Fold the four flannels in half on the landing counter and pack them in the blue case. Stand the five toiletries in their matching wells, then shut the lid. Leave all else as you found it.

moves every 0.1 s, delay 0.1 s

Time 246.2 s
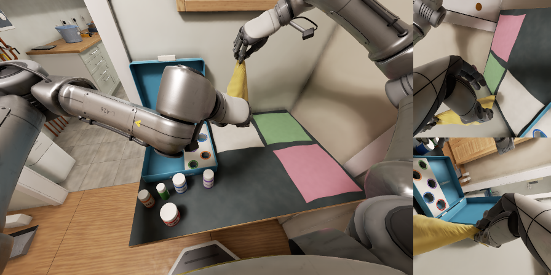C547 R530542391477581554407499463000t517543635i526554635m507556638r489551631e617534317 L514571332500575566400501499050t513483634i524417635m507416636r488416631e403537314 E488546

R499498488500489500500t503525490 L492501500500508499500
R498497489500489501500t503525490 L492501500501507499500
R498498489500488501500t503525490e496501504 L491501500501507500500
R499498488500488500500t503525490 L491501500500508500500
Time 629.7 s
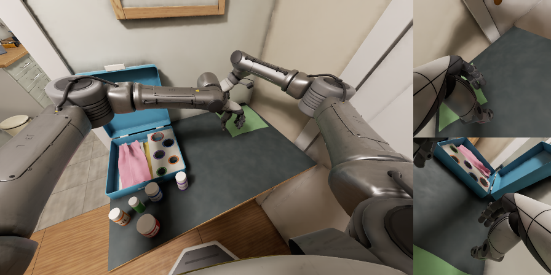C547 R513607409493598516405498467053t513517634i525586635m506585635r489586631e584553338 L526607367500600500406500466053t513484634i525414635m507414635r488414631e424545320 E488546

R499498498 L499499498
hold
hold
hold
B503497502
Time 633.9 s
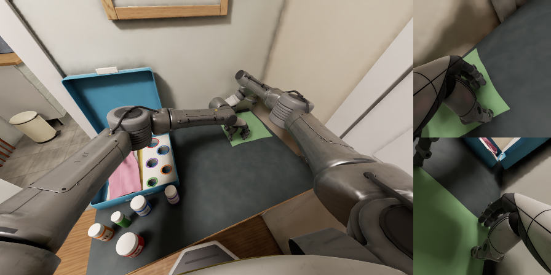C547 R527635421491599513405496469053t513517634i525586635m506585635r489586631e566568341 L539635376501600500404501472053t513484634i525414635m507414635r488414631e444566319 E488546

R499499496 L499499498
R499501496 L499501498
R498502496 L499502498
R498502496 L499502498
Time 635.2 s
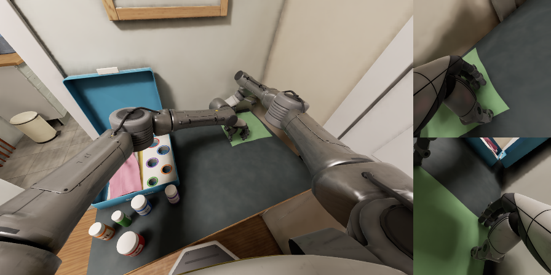C547 R527636422492599514405496470053t513516634i525586635m506585635r489586631e563568343 L539636377501600500404501472053t513484634i525415635m507414635r488414631e445567320 E488546

Rt500500499 Li500499501
hold
hold
Li499498500
Rt500500501i500499500m500499500r500499500 Li499501500r500501500
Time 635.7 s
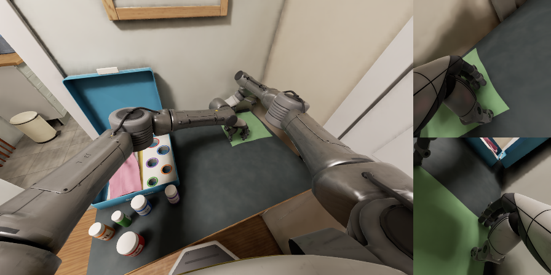C547 R527636422491599513405496470054t513515633i525586635m506585635r489586631e563568343 L539636377502600500404502472053t513484634i525415636m507414635r488414631e445567320 E488546

Rt501504501i500496500m500496500r500496500 Lt501496500i500505500m500504500r500504500
Ri500495500m500495500r500495500 Lt501495500r500505500
Rt501505500i500495500m500495500r500495500 Li500506500m500504500r500505500
Rt501505500i500495500m500495500r500495500 Lm500504500r500505500
Ri500495500m500495500r500495500 Lt501495500i500501499m500504500r500505500
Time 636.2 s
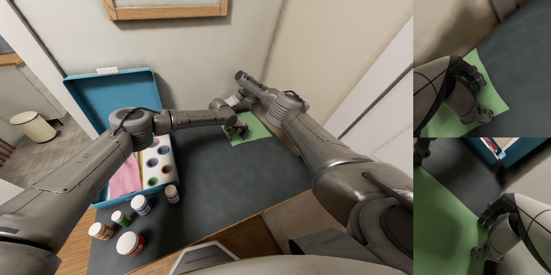C547 R527636422492599513405496470048t513516634i525581635m506580635r489581631e563568343 L539636377502600500404502472051t513484634i525416636m506418635r488419631e445567320 E488546

Rt501505500i500495500m500495500r500495500 Lm500504500r500505500
Ri500495500m500495500r500495500 Lt500499500m500504501r500505500
Rt501506500i500495500m500495500r500495500 Lm500504500r500505500
Ri500494500m500495500r500495500 Li499500500m500505500r500505500
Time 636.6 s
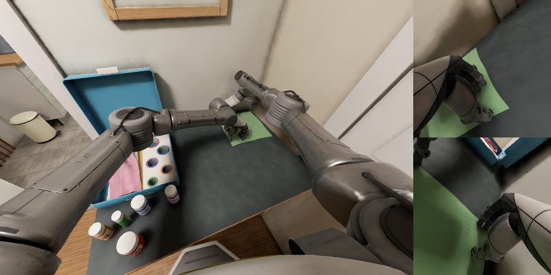C547 R527636422492599514405496470042t513516634i525575636m506574635r489575631e563568343 L539636377501600500404501472047t513483634i525417635m506423635r488425631e445567320 E488546

Rt501507500i500493500m500495500r500495500 Lm500505500r500505500
Rt501507500i500492499m500495500r500495500 Lm500505500r500505500
Rt501507500i500491499m500495500r500495500 Lt500495500i500501501m500501500r500496500
Rt501508500i500491499m500495500r500495500 Lt502479497i500510499m500506498
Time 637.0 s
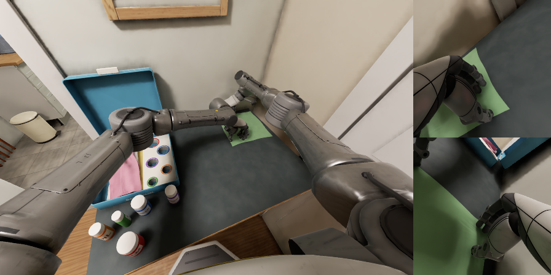C547 R527636422491599513405495470035t513519634i525573636m506567635r489568631e563568343 L539636377501600501404501472046t513484634i524417635m506425636r488432631e445567320 E488546

Rt501508500i500494500m500495500r500495500 Lt504463490i499519496m500511496r500496500
Rt501509500i500494500m500495500r500495500 Lt505456485i498525494m500514495r500501500
Rt502510500i500494500m500495500r500495500 Lt503470488i498522494m500512497r500505500
Rt502511499i499492499m500494500r500495500 Lt500484494i499514496m499511498r500507500
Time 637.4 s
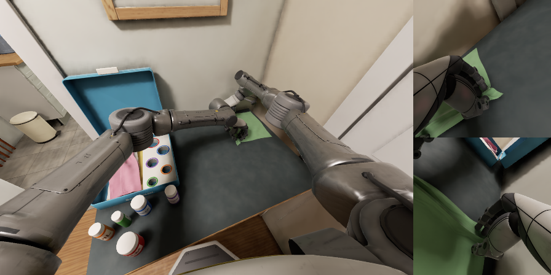C547 R527636422491599513405496470024t514522635i525564636m506561636r489562631e563568342 L539637377501600500404502472001t519452627i523433632m507435632r488427631e445567320 E488546

Rt502511499i499491499m500494500r500495500 Lt500485494i499514496m499512497r500507500
Rt502510499i499491498m500494499r500494500 Lt500484492i499516495m499513496r500506500
Ri500491498m500495500r500494500 Lt501482491i499517494m500514496r500506500
Rt501505500m500497500 Lt501480490i499518493m500514495
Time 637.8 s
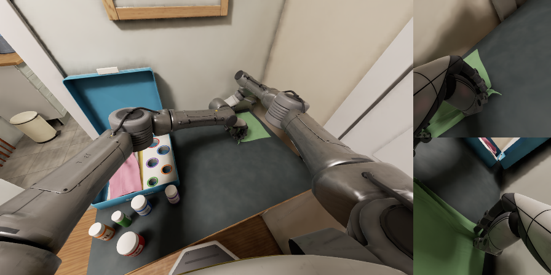C547 R526636422490599513405495469005t516534634i525558637m506554635r489555632e563568342 L539636377502600501404502472000t519450628i524435633m506438634r488435632e445567320 E488546

Rt501505500i499496499 Lt501479489i498518493m500514495r500504499
Rt501506500 Lt502477489i497518493m499514495r500504499
Rt501504500 Lt502476487r500504500
Rt501512496i498490496m500495497 Lt502475487i498517493m500514494r500504500
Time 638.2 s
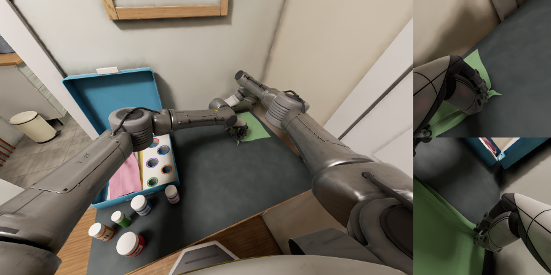C547 R526636422490599513405495469000t517539635i525555636m506553636r489551632e563568342 L539636377502600501404502472000t519451629i524439633m506442634r488440631e445567319 E488546

Rt503527488i495481492m499490494 Lt502479489i499517493r500503500
Rt505540479i492475487m499486492 Lt502479488m500513494
Rt506541478i492476487m499486492 Lt502479488i498519492r500503500
Rt505540478 Lt502478488m498514494
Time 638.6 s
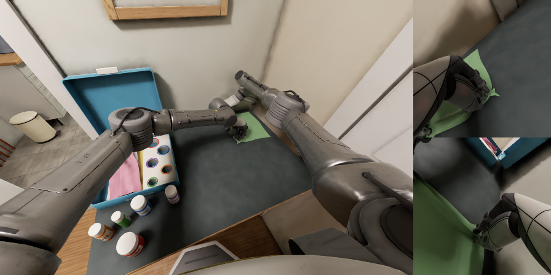C547 R527636422491599513405495469000t517540634i526552635m505552636r489551632e563568342 L539636377502600501404502472000t520446628i525439634m507444635r488444632e445567319 E488546

Rt505540478 Lt502478488
Rt505540478 Lt502478488i494518492m500513494r500502499
Rt505540478 Lt502478487i494519492r500502500
Rt505540478 Lt502478487i496521491
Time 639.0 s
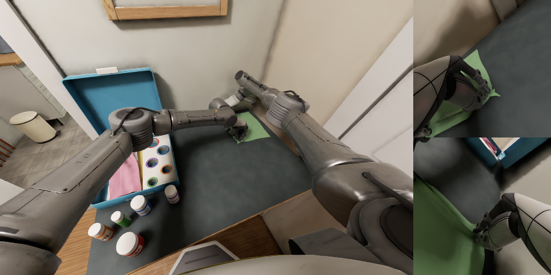C547 R527636422491599513405495470000t517541634i525552635m505552636r489551632e563568342 L539636377502600501404502472000t520445628i525439634m503449634r488447631e445567319 E488546

Rt505540478 Lt502478487i498522490
Rt505540478 Lt502477487m501510495
Rt505540478 Lt502477486r500501500
Rt505540478 Lt501482489i491515493m500506497
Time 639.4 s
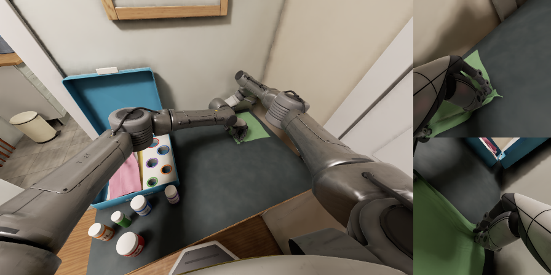C547 R527636422491599513405495470000t517541634i525552635m505552636r489551632e563568342 L539637377502600501404502472000t521440627i531445633m505455631r488448632e445567319 E488546

Rt505540478 Lt501482489
Rt505539479 Lt501482489
R500501496t505536482i493479489m500488493 L498501497t500485492i491514494m500503499
R500499496t504533484i494480490m500489494 L498499497t500488493i491513495m500502499
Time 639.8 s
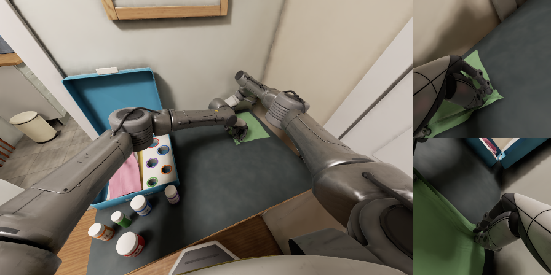C547 R527636422491599513405495470000t517541634i525552635m505552636r489551632e563568342 L539637377502600501404502472000t521439627i530444633m505457631r488448632e445567319 E488546

Rt504532485i494481491 Lt500489494i492514494m500501499
Rt504531486m498490494 Lt500489494
Rt504531486i495482491 L499499498t500488493
Rt504531486 Lt500488493i495519492
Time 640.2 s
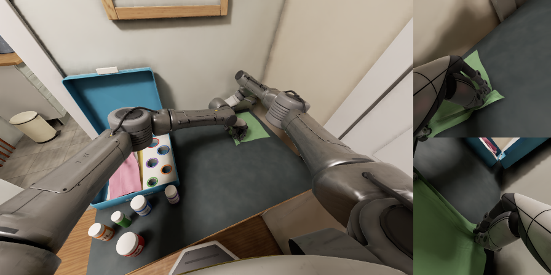C547 R527636422491599513405495470000t517541634i525552635m509552636r489551632e563568342 L539636377502600500404502472000t520441628i527439636m505457631r488448632e445567319 E488546

Rt504531486 Lt500488493
Rt504531486 Lt500488493
Rt504530486 Lt500488493
R499498496t503530487m497490495 Lt500489494i494518492
R499497496t503529487 L499497499t500489494
R500496496t503529488i495482492 L499493499t500489494
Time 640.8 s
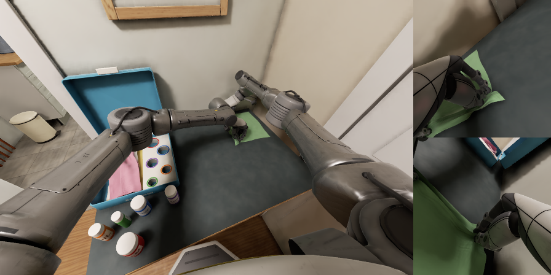C547 R527636422491599513405495470000t517541634i525553635m508552636r489551632e563568342 L539636377501600500404501472000t520441628i527439636m505457631r488448632e444566319 E488546

R500494495t502523491i496485494m499492496 L499489498t500490494m500500501
R499493495t501514495i497490496m499494497 L499486498t500490495i495518493
R499493495t501513496i496492497m499495497 L499485498t500490494
R499494496t501514495 L497486497t500490495
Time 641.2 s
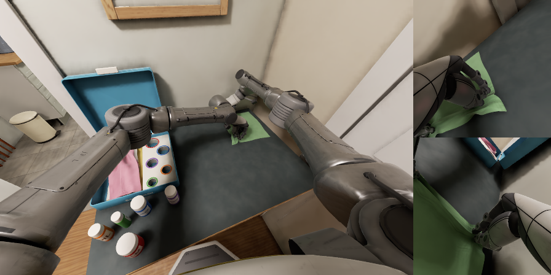C547 R527635421491599513405495470000t517541634i527551635m507552636r489551632e566568341 L539632376501600500404501472000t520442628i527439636m505457631r488449632e444564320 E488546

R499495496t501514495 L496488497t500489494
R499495496t501514495 L496491498t502490495i495517493m501498500r500498500
R500496496t501514495 L497495498t501497498i496513495m501494501r500496499
Rt501514496 Lt499505501i498508498m501492502
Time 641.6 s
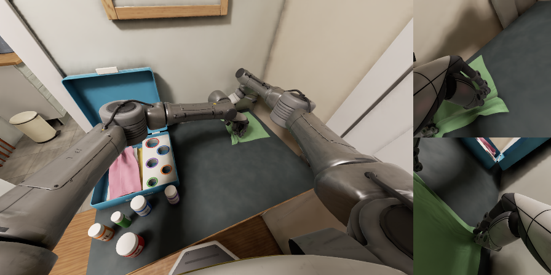C547 R527633421491599513405495469000t517540634i525553635m506552636r489551632e567567341 L538627376501600500404501472000t520442628i527439636m505457631r488448632e442562320 E488546

Rt501514496 Lt497514503i499503499m501491503r500498500
Rt501514495 Li499502500
Rt501514495 Lt498511503i499501500
Rt501513495 Lm500496502
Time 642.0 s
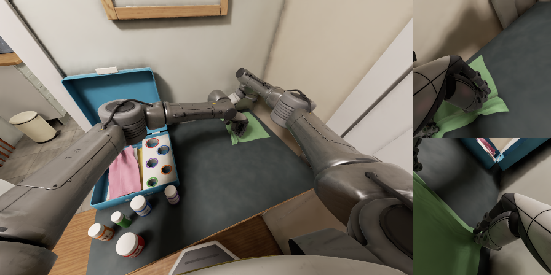C547 R527633421491599513405495470000t517541634i525553635m506552636r489551632e567567341 L537627376501600500404501472000t519449629i526440636m506450633r488445631e441561320 E488546

Rt501514495 Lt498508502i500499500m500495502r500499500
Rt501514495 Lt497515503i501493501m500487504r500491501
Rt501514495 Lt496522502i500486500m500483502r500484500
Rt501514495 Lt497519501i499485500m500484500r500482500
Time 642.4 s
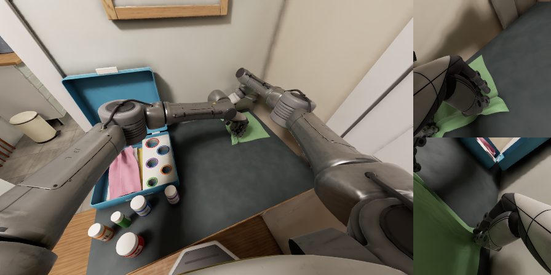C547 R527633421491599513405495470000t517541634i525553635m506552636r489551632e567567341 L537627376501600500404501472007t517461632i527436637m506441636r488439632e441561320 E488546

Rt501514495 Lt498511501i499490499m500486500r500489499
Rt501514495 Lr500494500
Rt501514496 Li500499499
Rt501514496 Lt500499501m500499500
